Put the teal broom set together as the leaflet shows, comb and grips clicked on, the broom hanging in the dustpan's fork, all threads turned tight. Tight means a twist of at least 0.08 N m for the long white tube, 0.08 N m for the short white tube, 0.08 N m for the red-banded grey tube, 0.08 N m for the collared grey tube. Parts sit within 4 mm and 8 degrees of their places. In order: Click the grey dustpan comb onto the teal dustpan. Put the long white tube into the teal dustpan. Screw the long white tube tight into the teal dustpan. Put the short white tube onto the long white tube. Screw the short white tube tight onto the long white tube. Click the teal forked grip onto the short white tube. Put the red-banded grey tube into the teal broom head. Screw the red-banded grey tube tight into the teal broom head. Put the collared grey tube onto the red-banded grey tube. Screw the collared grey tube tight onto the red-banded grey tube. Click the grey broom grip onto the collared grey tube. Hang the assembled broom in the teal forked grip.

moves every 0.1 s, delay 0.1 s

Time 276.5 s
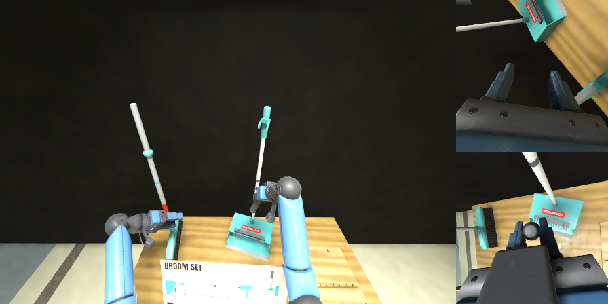C534 R532647380475580554597524509025e550649284 L445669368570555545440580496056e433655269 E500534

R500478499e500480500 L500478500e500480501
R500474500e500479502 L500475499e500479501
R500475500e500479502 L500476499e500479501
R500477500e500479501 L500477500e500479501
R500479500e500480500 L500479500e500479501
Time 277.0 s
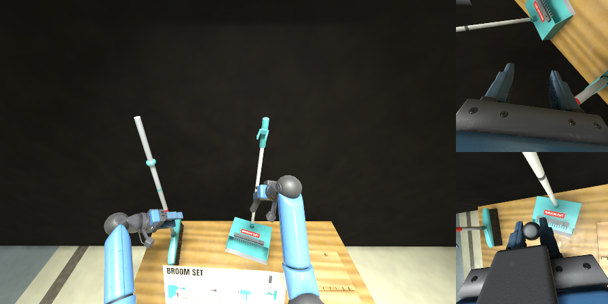C534 R531645380475580554597524509025e550649285 L445667368570555545440580496056e433655269 E500534

R500480499e500480499 L500480500e500480501
R500481499e500481498 L500481500e500480500
R500480500e500480499 L500480499e500480500
R500479500e500480500 L501479499e500480500
R500479500e500480500 L500479500e500480501
